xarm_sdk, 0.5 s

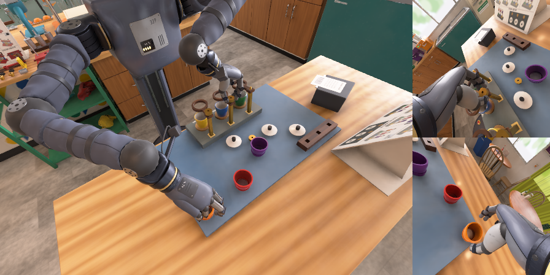R 685 -209 93, 0 0 -100, 86 50 0, 71, tips 15 4 124, 24 90 126, 6 90 125, -10 41 66, -21 39 60. L 486 75 167, 0 0 -100, -13 -99 0, 17, tips 15 -30 124, 24 -62 125, 6 -63 125, -10 -40 63, -21 -39 57. Base. Camera 860 -269 589, -54 32 -78, 61 78 -10
right.set_servo_cartesian([685.1, -208.8, 93.1, -179.9, 0.0, 120.1])
right.set_gripper_position(630)
right.move_thumb(14.8, 3.6, 124.3)
right.move_index(23.8, 89.8, 125.5)
right.move_middle(6.3, 89.6, 125.2)
right.move_ring(-9.7, 40.5, 65.7)
right.move_little(-21.1, 38.8, 59.7)
left.set_servo_cartesian([485.7, 75.0, 166.5, -180.0, 0.0, -7.6])
left.set_gripper_position(154)
left.move_thumb(15.3, -30.1, 124.5)
left.move_index(24.3, -61.9, 125.4)
left.move_middle(6.1, -63.1, 125.3)
left.move_ring(-9.7, -40.0, 63.3)
left.move_little(-21.1, -39.0, 56.8)
base.move(0.0, 0.0, 0.0)

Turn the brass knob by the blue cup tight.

right.set_servo_cartesian([684.8, -209.1, 93.3, -179.9, 0.0, 120.1])
right.set_gripper_position(626)
right.move_thumb(14.9, 4.1, 124.2)
right.move_index(23.7, 90.0, 125.5)
right.move_middle(6.2, 89.7, 124.8)
right.move_ring(-9.7, 40.6, 65.3)
right.move_little(-21.3, 39.2, 59.4)
left.set_servo_cartesian([484.4, 75.3, 167.3, -180.0, 0.2, -25.2])
left.set_gripper_position(20)
left.move_thumb(16.7, -44.8, 120.1)
left.move_index(22.1, -53.9, 122.6)
left.move_middle(6.1, -55.1, 122.3)
left.move_ring(-9.7, -40.1, 58.5)
left.move_little(-20.7, -39.3, 53.4)
base.move(0.2, 0.0, 0.0)
